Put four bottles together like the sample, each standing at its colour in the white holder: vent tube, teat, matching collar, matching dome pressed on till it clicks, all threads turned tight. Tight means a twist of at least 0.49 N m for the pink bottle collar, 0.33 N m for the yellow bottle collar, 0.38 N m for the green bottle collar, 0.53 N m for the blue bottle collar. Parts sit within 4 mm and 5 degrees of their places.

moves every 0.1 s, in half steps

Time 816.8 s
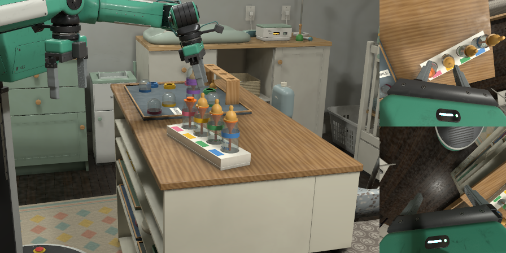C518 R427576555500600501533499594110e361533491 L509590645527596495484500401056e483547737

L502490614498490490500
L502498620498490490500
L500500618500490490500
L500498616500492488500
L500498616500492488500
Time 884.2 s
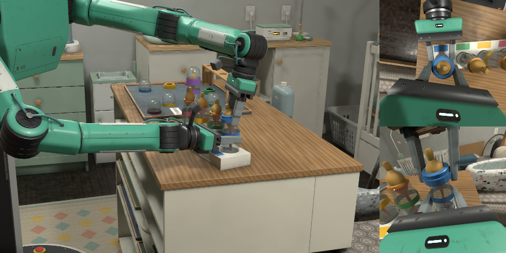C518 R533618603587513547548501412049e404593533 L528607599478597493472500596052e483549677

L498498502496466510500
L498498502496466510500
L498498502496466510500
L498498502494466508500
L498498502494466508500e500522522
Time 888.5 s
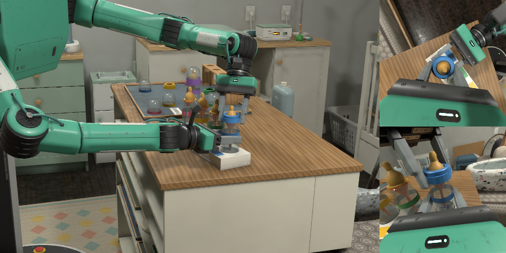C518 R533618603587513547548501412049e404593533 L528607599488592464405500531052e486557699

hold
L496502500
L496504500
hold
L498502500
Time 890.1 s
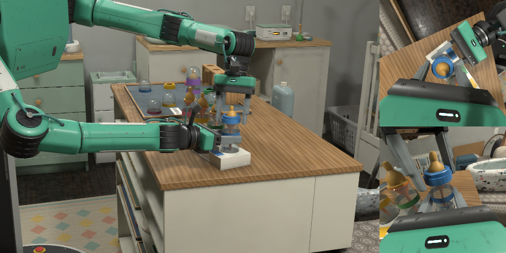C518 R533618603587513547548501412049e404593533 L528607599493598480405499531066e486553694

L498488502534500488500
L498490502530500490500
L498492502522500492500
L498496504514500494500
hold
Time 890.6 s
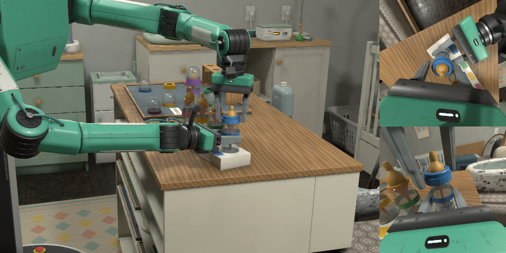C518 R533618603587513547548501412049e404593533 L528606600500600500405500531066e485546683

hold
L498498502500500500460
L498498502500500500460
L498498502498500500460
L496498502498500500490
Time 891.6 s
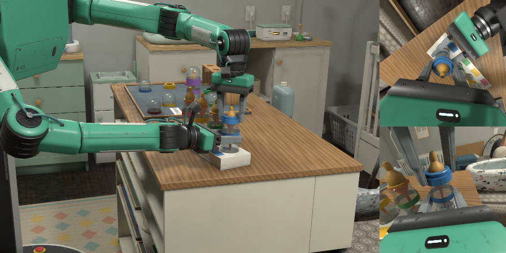C518 R533618603587513547547501412049e404593533 L528606600500600500413500550052e485546683

L496500502500584500500
L496500502498602500500
L496500502500612502500
L498500500500614502500
L496500500500614502500
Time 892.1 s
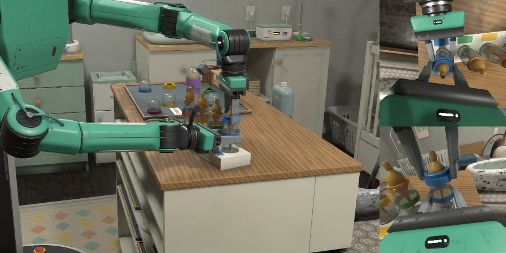C518 R533618603587514547547501412049e404593533 L528606600501600500489500599052e485545683

L496500502500614502500
L496500502500614502500
L496500502500610502500
L496500500500596502500
L496500500500574502500
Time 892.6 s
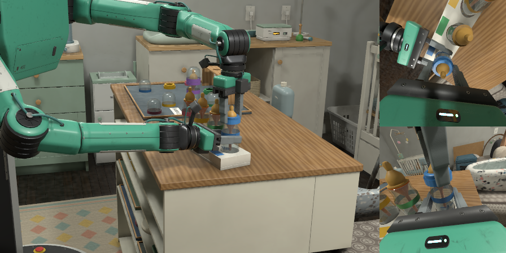C518 R533618603587513547547501412049e404593533 L528606600501600500573499568052e485544683

L496500500500542502500
hold
hold
hold
L496500502498500502511
hold
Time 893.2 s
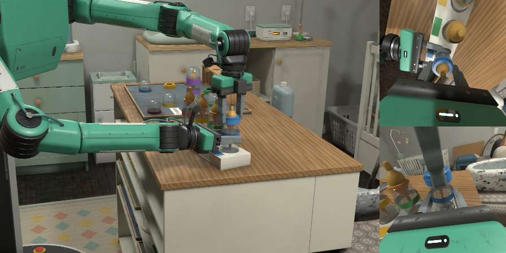C518 R533618603587513547548501412049e404593533 L528606600500600500581500558053e485544683

hold
L500496500500498500500
L498496500500484500500
L498496502500460500500
L498498504500430500500
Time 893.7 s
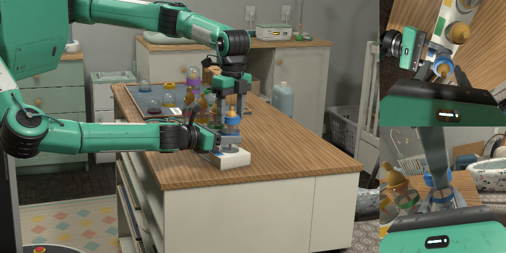C518 R533618603587513547548501412049e404593533 L528606600500600500573500568063e485544683

L498498502500406498500
L498498500500392498500
L498498502500388500500
L498498502500386500500
L498498502500386500500
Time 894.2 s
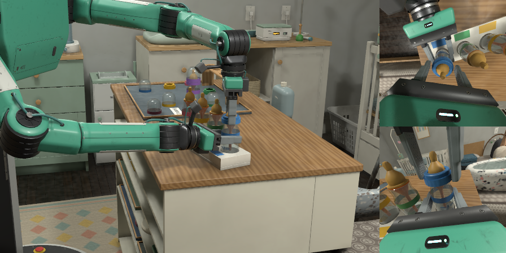C518 R533618603587514547548501412049e404593533 L528606600500600500488500599063e485545683

L498498502500386500500
L498498502500386500500
L498498502500386498500
L498498502500388498500
L498498502500388500500
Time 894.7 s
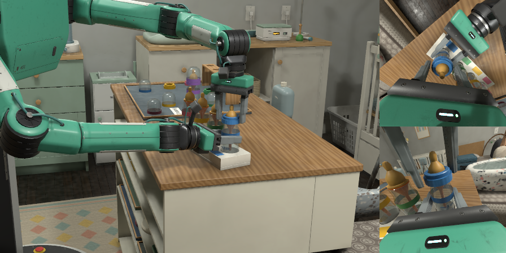C518 R533618603587514547548501412049e404593533 L528606600500600500409500541063e485546683

L498500502500386500500
L498500502500386500500e496514492
L498498502500388500500
L498498502500386498500
L498498502500386498500
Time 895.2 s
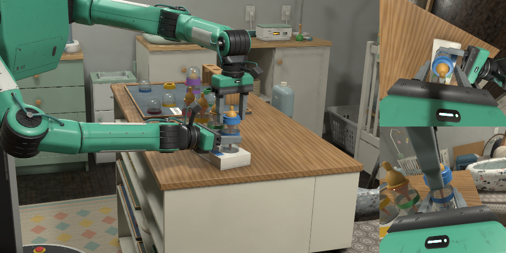C518 R533618603587514547548501412049e404593533 L528606600500600500418500443063e485548683

L498498502500386500500
L498498502500386500500
L498498500502386500500
L498498502502386500500
L496498502500388500500
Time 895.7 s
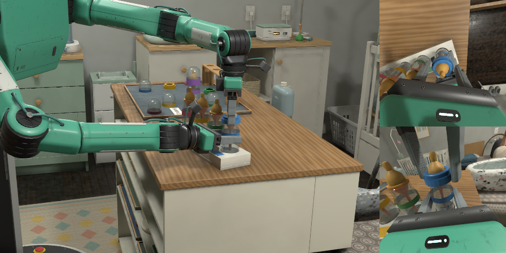C518 R533618603587514547548501412049e404593533 L528606599500600500506500400063e484549682

L498498504500386498500
L498498502500386498500
L498498502500386500500
L498498500500388500500
L498498502500388500500
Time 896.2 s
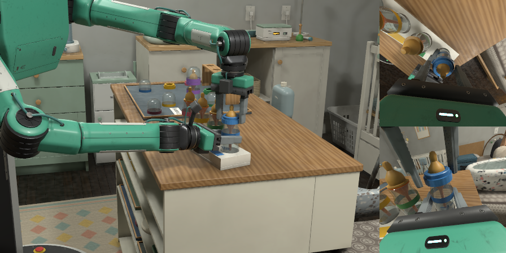C518 R533618603587514547548501412049e404593533 L528606600500600500588500453063e484550683

L498498502500402500500
L498498502500430500500
L498498502500452500500
L496500502500460500500
L498500502500470500500
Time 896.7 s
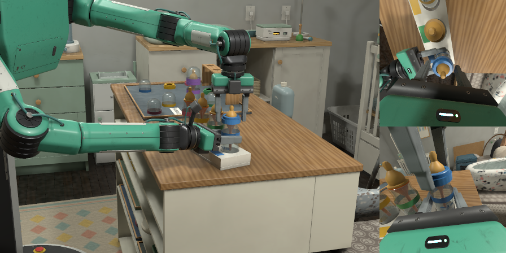C518 R533618603587513547548501412049e404593533 L528606600500600499599500514063e484552683

L498498502500486500500
L498496502500496500500
hold
hold
L498498502500500500460
L498498502500500500460
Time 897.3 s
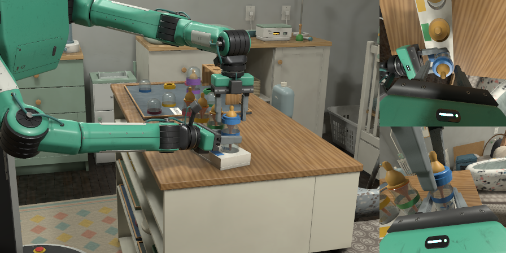C518 R533618603587513547548501412049e404593533 L528606600500600500598500521059e484552683

L498498502500500500460
L496498500500500500490
L496498500500504500490
L496498500500512500490
L498498502500528500500
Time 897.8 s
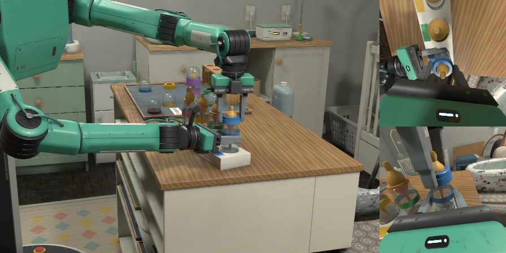C518 R533618603587513547547501412049e404593533 L528606600500600500598500517053e484552683

L498498502500550500500
L498498502500572500500
L496498500500594500500
L496500500500608500500
L496500500500614502500
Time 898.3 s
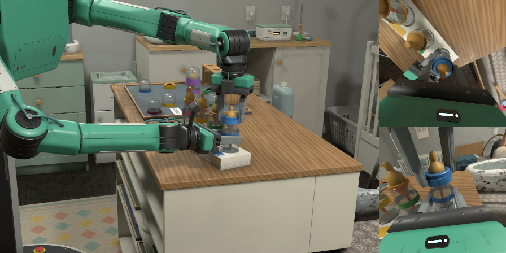C518 R533618603587513547547501412049e403594533 L528606600501600500587499450053e484550683

L496500500500614502500
L496500500498614502500
L496500502498614502500
L496500502500614502500
L496500502500614502500
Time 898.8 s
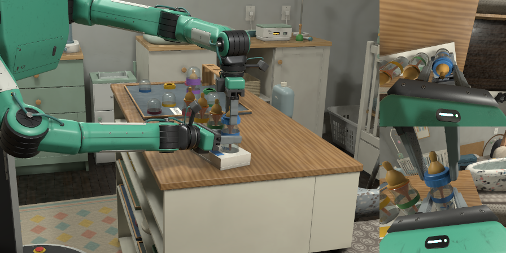C518 R533618603587513547548501412049e404593533 L528606600501600500502500400053e485548683

L496500502500614502500
L494500502500614502500
L496500502500612502500
L496500502502614502500
L496500502502614504500
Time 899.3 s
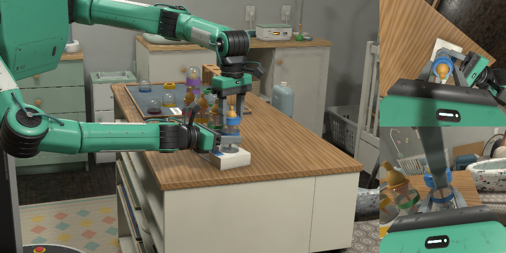C518 R533618603587514547548501412049e404593533 L528607599501600500416501446053e485547683

L496500502500614502500
L496498504500614502500
L496498504500614502500
L496500502502614502500
L496500502502614502500
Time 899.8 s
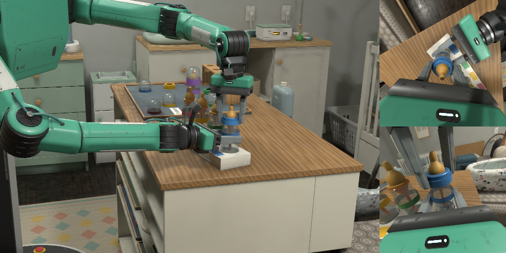C518 R533618603587514547548501412049e404593533 L528607599501600499410501544053e485546683

L496498502502614502500
L498498504500612502500
L498500504502612502500
L498498502502614502500
L498498502502614502500
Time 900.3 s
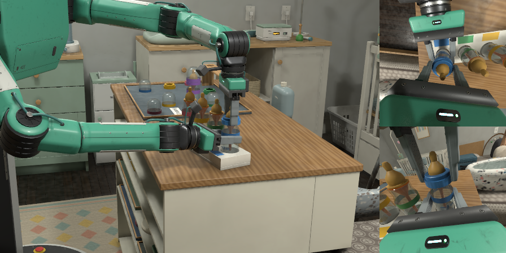C518 R533618603587514547548501412049e404593533 L528607600501600499491501600053e485545683

L498500502502608502500
L498500502502596500500
L498498502502580500500
L498498502502560500500
L498498502502548500500
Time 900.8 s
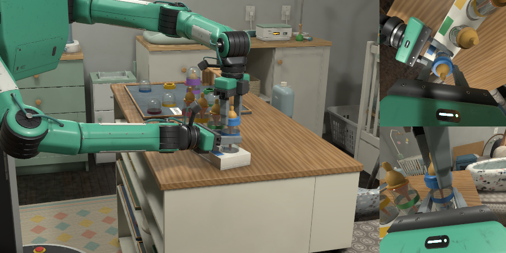C518 R533618603587513547547502412049e404593533 L528607600500600500564500576053e485544683

L498498502500544500500
L498498502500534500500
hold
hold
hold
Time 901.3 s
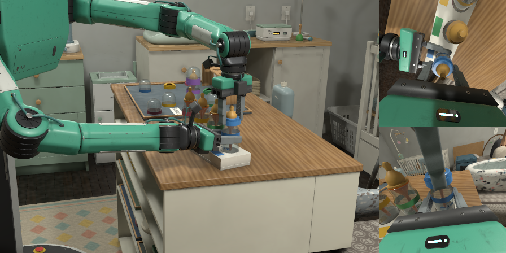C518 R533618603587513547548501412049e404594533 L528607600500600500580500560052e485544683

hold
L498498502500500500510
hold
hold
hold
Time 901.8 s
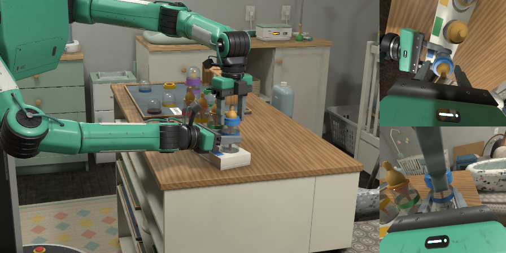C518 R533618603587513547548501412049e404593533 L528607600500600500580500559062e485544683

L498500502500486500500
L498498502500460500500e496512494
L498498502500430500500
L498498502500404500500
L498498502500392498500
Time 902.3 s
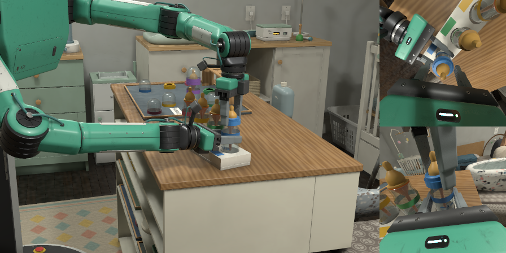C518 R533618603587513547548501412049e404593533 L528607600500600500546500589062e485545683

L496498502500388498500
L498498502500386500500
L498498502500386500500
L498498502500386500500
L496498502500386500500
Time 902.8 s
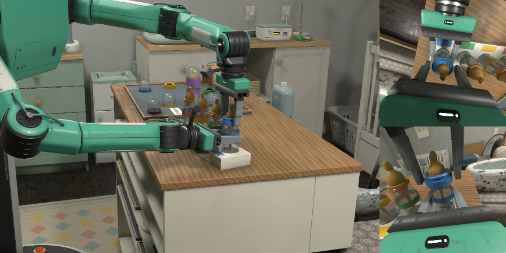C518 R533618603587513547548501412049e404593533 L528607600500600500448500585062e485546683

L498498502500386500500
L498498502500388500500
L498498502500388498500
L498498502500386498500
L498498502500386500500
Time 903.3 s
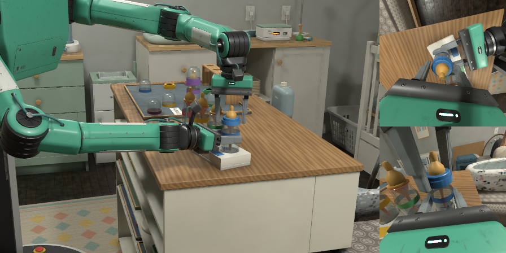C518 R533618603587513547548501412049e404593533 L528607600500600500400500500062e485547683

L498498502500386500500
L498498500500388500500
L498498500500388500500
L498498502500386500500
L498498502502386498500
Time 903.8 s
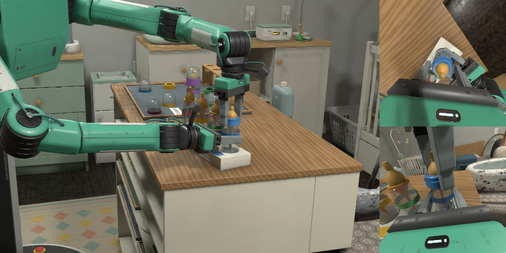C518 R533618603587513547548501412049e404593533 L528607599500600499448499414062e485548683

L498498502502386498500
L496498502500386500500
L498500502500386500500
L498500502500386500500
L498498502500396500500
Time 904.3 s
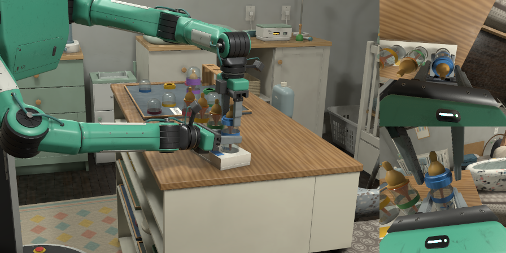C518 R533618603587514547548501412049e404593533 L528607599500600500546500411062e484550682

L498498504500410500500
L498496502500422498500e496514492
L498498502502426498500
L496498500500442500500
L498498502500470500500
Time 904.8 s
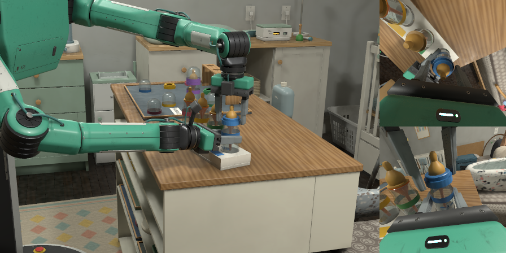C518 R533618603587513547548501412049e404593533 L528607600500600500593500462062e484552683

L498498502
hold
hold
L498498502500500500460
L498498502500500500460
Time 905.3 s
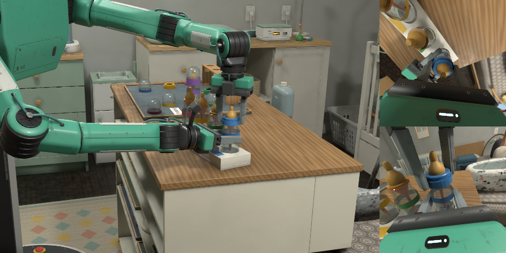C518 R533618603587513547548501412049e404593533 L528607600500600500594500466053e484552682

L498498502500500500460
L496498502500500500490
L496498502500504500490
L496498502500512500490
L496498502500528500500
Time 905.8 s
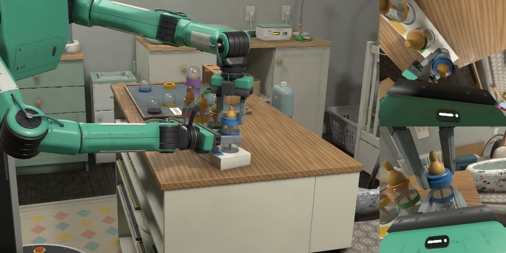C518 R533618603587513547548501412049e404593533 L528607600501600500592499460053e484552683

L498498502500550502500
L498498502500572502500
L496498502500594502500
L496498502500608500500
L496498502500614502500
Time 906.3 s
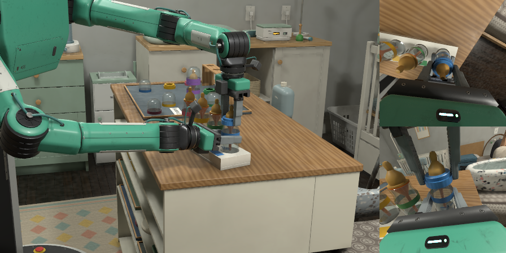C518 R533618603587513547548501412049e404593533 L528607600501600500538500408053e484550683

L496498502500616502500
L496498502500614502500
L496498502500614502500
L496498502500614502500
L496498502500614502500
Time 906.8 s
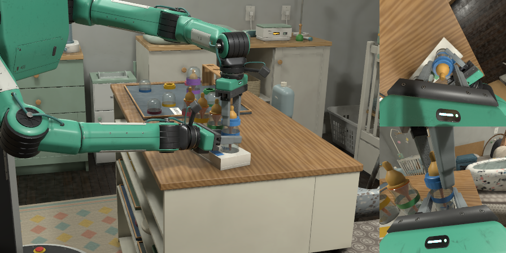C518 R533618603587514547548501412049e404593533 L528608600501600500441500419053e485549683

L496498502500614502500
L496498502500614502500
L496498502500614502500
L496498502502614502500
L496498502502614502500
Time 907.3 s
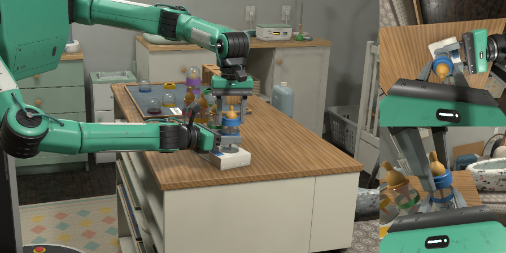C518 R533618603587513547548501412049e404593533 L528608600501600499400501509053e485547683

L496498502502614502500
L496498502502614502500
L496498502502614502500
L496498502502614502500
L496498502502614502500
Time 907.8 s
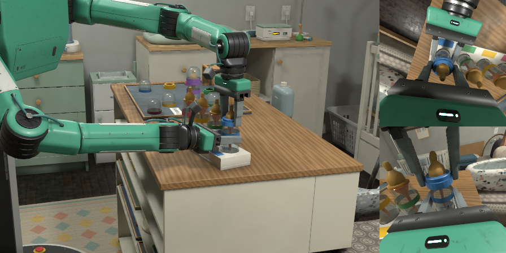C518 R533618603587513547548501412049e404593533 L528608600501600499456501590053e485546683

L496498502502614502500
L496498502502604502500
L496498502502588500500
L496498504502570500500
L496498504502554500500
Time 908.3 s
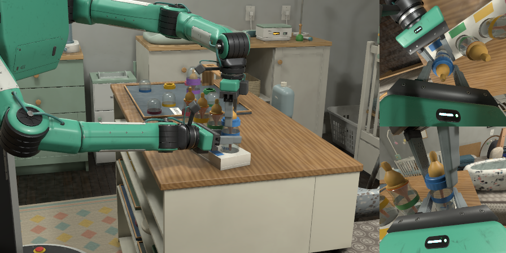C518 R533618603589513545545501411049e404592532 L528608599500600500529500596053e485545683

L498498504500542500500
L498498502500532500500
L500498502500522500500
hold
hold
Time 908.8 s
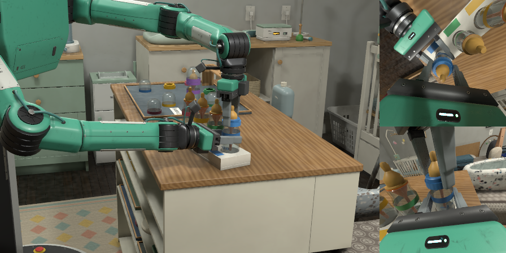C518 R533618603589513543544501410049e405592532 L528608600500600500543500590051e485545683

hold
R496496504500490500515 L498498502500510500521
hold
hold
hold
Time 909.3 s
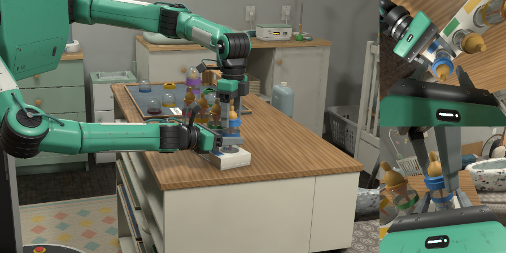C518 R533618603588513546547501412064e404593533 L528608600500600500547500588072e485545683

R486494500 L496486502
R468492488 L496466504500500500500
R448488474 L494442516500494500500
R430486464 L488422536500488500500
R422484478 L482428566500478500500
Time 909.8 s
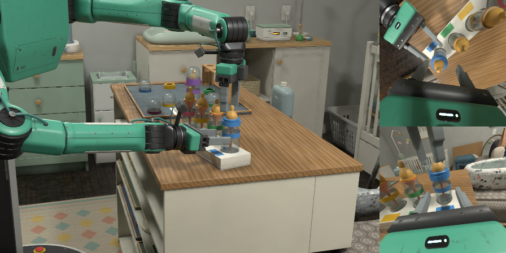C518 R521616596587513547547501412064e397590524 L527596604500600500542500591072e487540688

R422488510 L478452592500468500500
R432490546 L476478608500462500500
R446494570 L476492614500462500500
R454496584 L474498614500460500500
R456496586 L474500612500460500500
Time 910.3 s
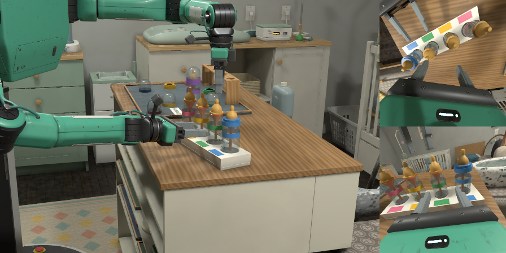C518 R507615609587514547547501412064e394586518 L521591629501600500513500599072e488537717

R454496584 L472498612500460500500
R454496582 L472498612500460502500
R460498572 L472498612500460502500
R470498554 L472498612500460502500
R482498532 L472498610502462500500
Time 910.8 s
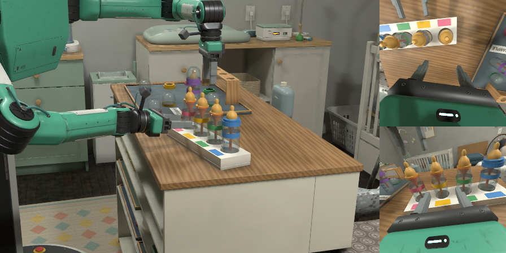C518 R496614629587514547547501412064e400588524 L513591661500600499473501596072e481538746

R490498514 L472498610502462500500
L472498610500460500500
L470498610500460500500
L470496610500462500500
L472496610502462502500
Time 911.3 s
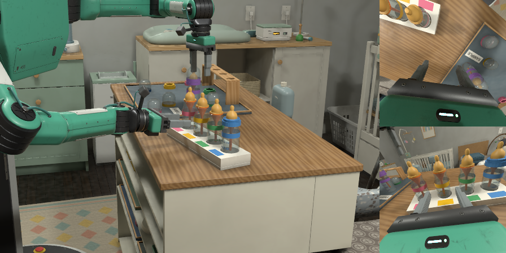C518 R496614630587514547548501412064e400588525 L507591687501600499445501583072e465538771

L472498608502460502500
L472498608500460500500
L470496608500462500500
L470496610500462500500
L470498610502462500500
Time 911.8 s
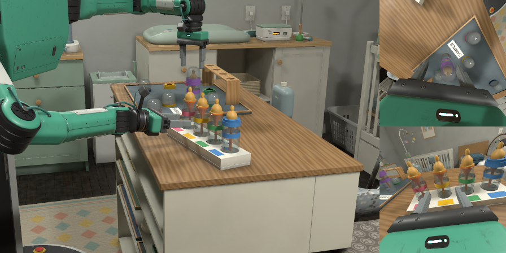C518 R496614630587514547548501412064e400588525 L499591719500600499417501555072e443536791

L472498608502460500500
L472500606500460500500
L472506608500462500500
L470518608500462500500
L472528606502462500500
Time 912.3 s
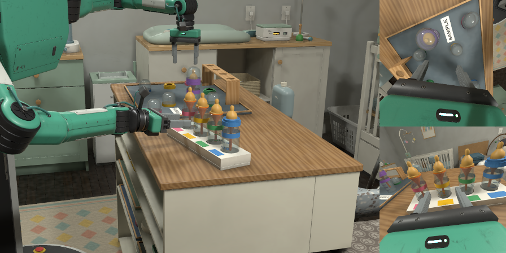C518 R496614630587514547548501412064e400588525 L493594747500600499403500523072e419533802

L472536602502464500500e430492520
L472540600500464500500e436496516
L474542600500464500500
L474542600500466500500
L472544600502466500500
